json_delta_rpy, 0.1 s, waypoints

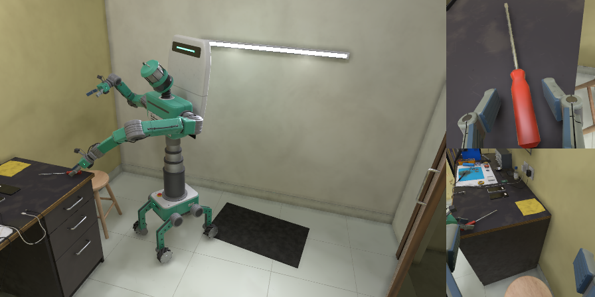R 387 -458 363, 90 25 -37, 19 -97 -18, 116. L 667 -92 19, 67 -38 -64, -49 -87 0, 52. Base. Camera 1023 1705 1018, -59 -68 -44, -77 63 6

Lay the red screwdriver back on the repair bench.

{"right": {"position": {"x": -0.5, "y": -0.3, "z": 0.2}, "rotation": {"roll": 0.0, "pitch": -0.1, "yaw": 0.0}}, "left": {"position": {"x": -7.7, "y": 6.4, "z": 30.0}, "rotation": {"roll": 0.0, "pitch": 0.0, "yaw": -0.5}}, "base": {"forward": 0.0, "left": -0.1, "turn_left": 0.0}}
